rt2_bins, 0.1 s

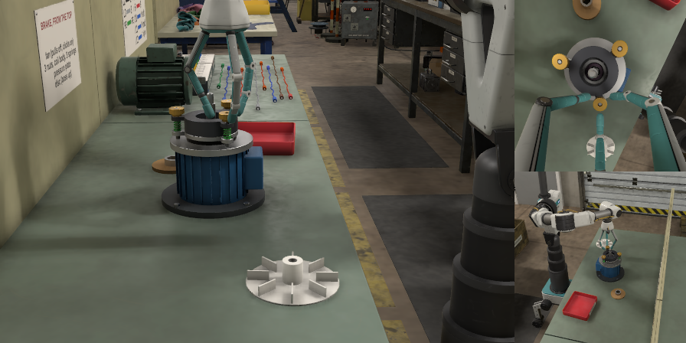R 468 -116 184, 0 0 -100, -98 20 0, 44, tips 0 -28 199, 25 14 200, -25 14 200. Base. Camera 428 1027 466, -1 -95 -32, -100 1 -1

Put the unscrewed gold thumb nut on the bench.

0 128 128 128 128 128 128 191 128 128 128 128 128 128 128 128 128 128 128 128
